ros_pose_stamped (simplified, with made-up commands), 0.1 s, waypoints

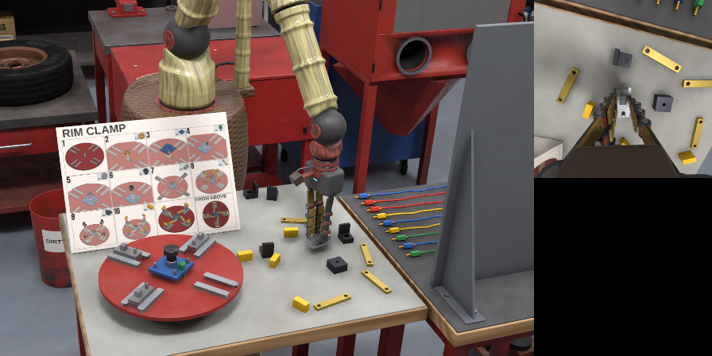R 599 161 51, 0 0 -100, 98 20 0, 23. Base. Camera 2006 -618 1041, -81 36 -47, 39 92 4
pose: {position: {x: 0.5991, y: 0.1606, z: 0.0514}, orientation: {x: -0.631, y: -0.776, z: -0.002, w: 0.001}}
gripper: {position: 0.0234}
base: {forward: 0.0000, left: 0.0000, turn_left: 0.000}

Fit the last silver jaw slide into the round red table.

pose: {position: {x: 0.6465, y: 0.0925, z: 0.0713}, orientation: {x: -0.728, y: -0.686, z: -0.003, w: 0.001}}
gripper: {position: 0.0136}
base: {forward: 0.0002, left: -0.0001, turn_left: 0.000}
